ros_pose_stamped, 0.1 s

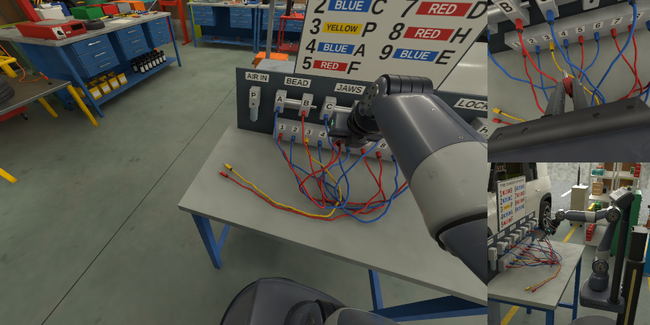R 480 36 205, 57 5 -82, 10 -100 1, 16. Base. Camera 16 177 531, 66 20 -73, 29 -96 0
pose: {position: {x: 0.4796, y: 0.0363, z: 0.2050}, orientation: {x: -0.953, y: -0.047, z: -0.299, w: 0.012}}
gripper: {position: 0.0156}
base: {forward: 0.0000, left: 0.0000, turn_left: 0.000}

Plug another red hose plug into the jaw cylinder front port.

pose: {position: {x: 0.5144, y: -0.0027, z: 0.2094}, orientation: {x: -0.954, y: -0.001, z: -0.301, w: -0.004}}
gripper: {position: 0.0000}
base: {forward: 0.0001, left: 0.0000, turn_left: 0.000}
